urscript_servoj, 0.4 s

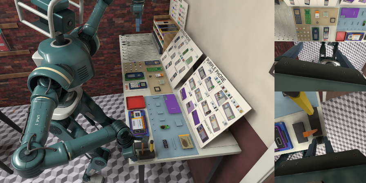R joints 65 78 -80 118 -108 68 -150, 415 -340 21, 23 5 -97, 21 -98 0, 26. L joints 155 45 -123 93 -47 106 -139, 381 263 401, 0 0 -100, 0 -100 0, 110. Torso joints 388. Base. Camera 488 -760 776, -9 75 -65, 99 11 -2
servoj([1.1400, 1.3536, -1.3909, 2.0524, -1.8872, 1.1890, -2.6168]) # right
rq_move(195) # right
servoj([2.7091, 0.7938, -2.1511, 1.6316, -0.8225, 1.8462, -2.4293]) # left
rq_move(0) # left
set_torso([0.388])
set_base([0.000, 0.000, 0.0000])

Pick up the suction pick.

servoj([1.1397, 1.3533, -1.3906, 2.0548, -1.8884, 1.1899, -2.6139]) # right
rq_move(255) # right
set_base([0.000, 0.000, 0.0001])
